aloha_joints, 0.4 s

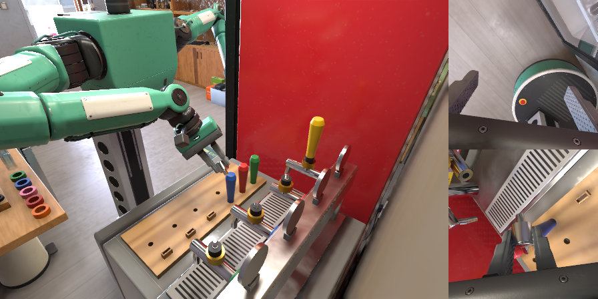R joints 96 57 -107 133 -127 61 -42, 521 -184 1037, 52 21 -83, -63 -57 -54, 23. L joints 39 100 -92 130 -123 46 -109, 245 481 832, 1 -1 -100, 48 -88 1, 110. Torso joints 703. Base. Camera 780 -648 1431, -39 74 -55, 88 47 -1
[0.689, 1.749, -1.599, 2.265, -2.141, 0.806, -1.894, 1.00, 1.684, 0.998, -1.875, 2.320, -2.213, 1.062, -0.736, 0.21, 0.703, 0.000, 0.000, 0.000]

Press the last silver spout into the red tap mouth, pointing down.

[0.692, 1.758, -1.594, 2.273, -2.132, 0.810, -1.901, 1.00, 1.759, 0.848, -1.931, 2.251, -2.261, 1.178, -0.868, 0.00, 0.699, 0.000, 0.000, 0.000]
